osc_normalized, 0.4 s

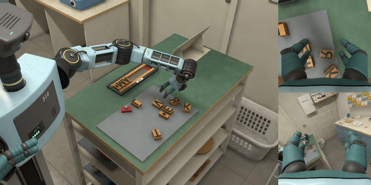R 369 -274 550, 66 74 -10, 68 -65 -34, 112, tips 19 -66 131, 19 66 131, -19 66 131, -19 -66 131. L 396 596 82, -39 26 -88, 56 83 -1, 80, tips 18 48 131, 19 -48 131, -19 -48 131, -19 48 131. Base. Camera 659 -486 1032, -28 70 -66, 93 37 0

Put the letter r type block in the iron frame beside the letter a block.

[-0.002, -0.001, 0.000, 0.000, 0.000, 0.000, -1.00, 0.000, 0.000, 0.000, 0.000, 0.000, 0.000, 0.000, 0.000, 0.000, 0.000, 0.000, 0.000, 0.029, -0.003, -0.024, -0.005, -0.002, -0.040, -0.43, 0.000, 0.000, 0.000, 0.000, 0.000, 0.000, 0.000, 0.000, 0.000, 0.000, 0.000, 0.000, 0.000, 0.000, 0.000]
